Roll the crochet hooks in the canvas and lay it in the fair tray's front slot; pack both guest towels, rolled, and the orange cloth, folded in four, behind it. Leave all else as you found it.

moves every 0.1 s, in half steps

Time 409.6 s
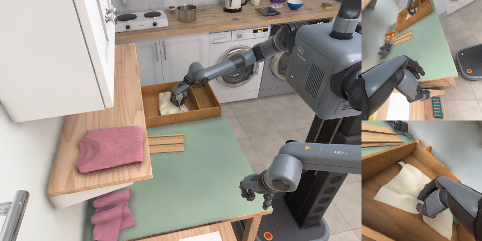C539 R487712546499600500402499481004t518540621i525559623m506562623r486560621e597648567 L553682369512598483557479421043t517483624i526423625m506424625r487460567e633589330

R500510500t502519493i499489497m500495499
R500508500t501512495i499493498m500497499
Rt501513495i499492498m500497500r500499500
R500510500i499491497m500497499r500498500
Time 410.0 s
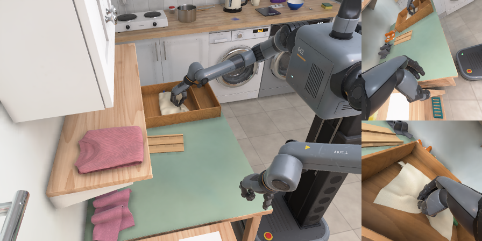C539 R487712546499600500402499481000t518544620i524558623m506559622r486559621e597648567 L553682369512598483557479421043t517483624i526423625m506424625r487460567e633589330

R498510500t502513495r500497500
Rt502514494i499490497m500497499
Rr500498500
R500510500500500498500
Ri499489496m500497499r500499500
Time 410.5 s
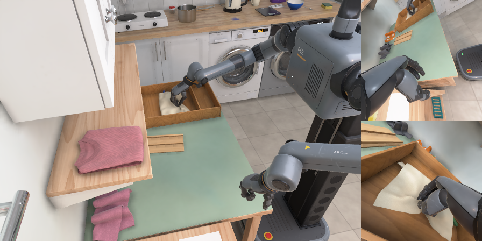C539 R486712546499600500402499481000t517544620i524557623m506558622r487556621e597648566 L553682369512598483557479421043t517483624i526423625m506424625r487460567e633589330

R500510502
R500510502t503515493
Rm500497499
hold
hold
Rr500499500
hold
Rm500497499
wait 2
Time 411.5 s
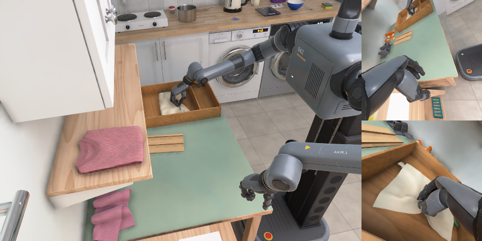C539 R486712546499600500402499481000t517544620i524557623m506557623r487555621e597648566 L553682369512598483557479421043t517483624i526423625m506424625r487460567e633589330

R498502500i499489496
R498500500
R498494500m500497499
R498486500
